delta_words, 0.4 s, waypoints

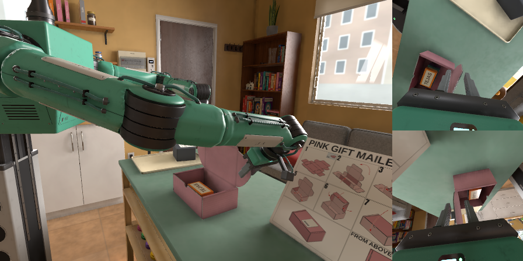R 170 283 690, -34 76 55, -86 -2 -51, 34. L 15 246 960, 0 100 0, 68 0 73, 33. Base. Camera 436, 0 21 98, 100 -1 0

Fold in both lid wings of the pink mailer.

R up 1 tipaway 0 close 12 L near 1 close 11 B500500500
